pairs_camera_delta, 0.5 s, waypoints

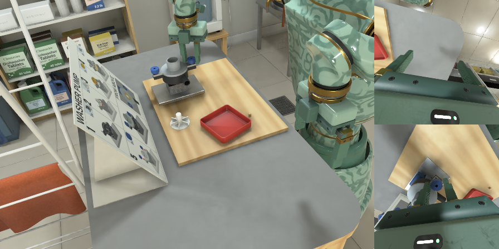R 14 -212 1056, 12 74 66, 95 11 -30, 33. L 262 35 661, 11 75 66, 31 60 -74, 110. Base. Camera 658, -11 -75 -66

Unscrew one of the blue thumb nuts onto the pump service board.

R: position x=+0 y=+1 z=+0 rotation rx=-1.8 ry=-11.9 rz=-10.5 grip=-33 | L: position x=+0 y=+0 z=+0 | base forward=+0 left=+0 turn_left=+0.0
